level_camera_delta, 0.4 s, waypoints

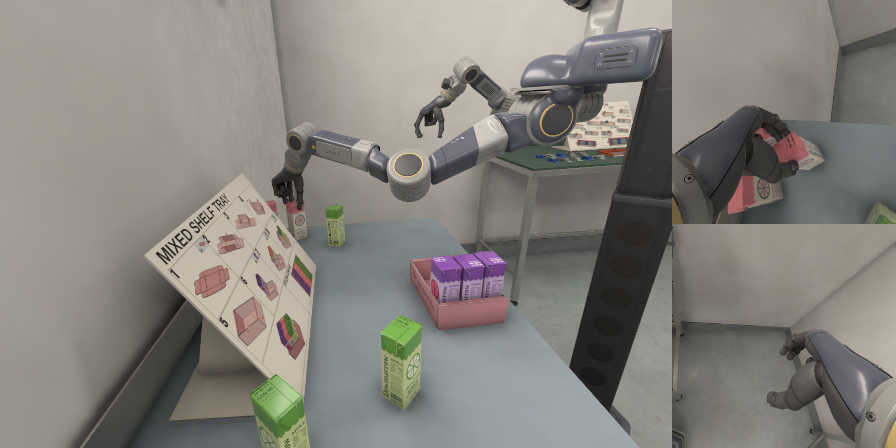R 340 151 1228, 0 100 0, -78 0 63, 62, tips 15 8 125, 23 85 125, 6 85 125, -10 40 66, -21 39 59. L -153 298 947, 0 100 0, 64 0 -77, 34, tips 15 -19 125, 24 -68 126, 6 -68 125, -10 -40 64, -21 -39 57. Base. Camera 1293, -3 37 93, 100 7 0

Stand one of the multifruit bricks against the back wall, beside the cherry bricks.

R500500500t500500500i500500500m500500500r500500500l500500499 L505476500500500500485t501488498i499506499m500507498r500500496l501500497 B500500500
